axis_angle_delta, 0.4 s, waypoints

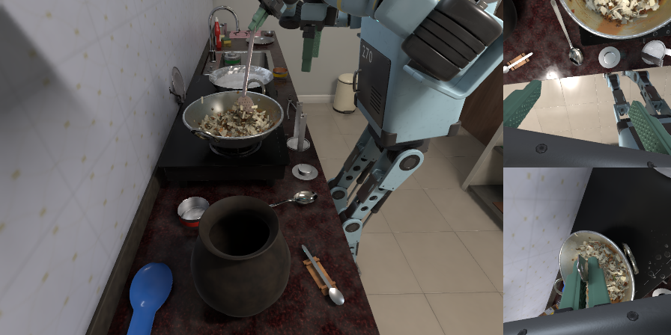R 492 -70 1244, 60 25 -76, -56 -55 -62, 5. L 361 257 1240, 0 1 -100, -35 -94 -1, 108. Base. Camera 520 945 1453, -1 -78 -62, -100 2 -1

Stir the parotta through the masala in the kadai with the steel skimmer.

right position: -4.9 -4.8 -2.0; rotation: 0.71 0.52 -0.47 18.1; gripper: 0.0
left position: 0.0 0.0 0.1; rotation: 0.29 -0.95 -0.10 0.1
base: 0.0 0.0 0.0
